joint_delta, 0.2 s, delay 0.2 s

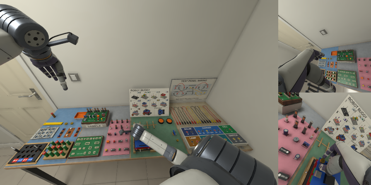R joints -2 23 -17 111 -9 -81 58, 466 -287 92, 0 0 -100, 81 -58 0, 10, tips 16 29 125, 15 64 126, 7 44 70, -9 40 61, -21 39 55. L joints 107 12 -74 78 68 -96 61, 612 -8 590, 0 0 -100, -100 0 0, 96, tips 15 12 123, 21 -106 124, 4 -106 125, -13 -107 122, -28 -104 102. Torso joints 858. Base. Camera 118 -54 787, 65 -50 -57, -61 -80 0

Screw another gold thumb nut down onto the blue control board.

R526760410475925827097491t499506500i500494500m500499505r500500504l500500504 L499499499498499501499500 B500500500
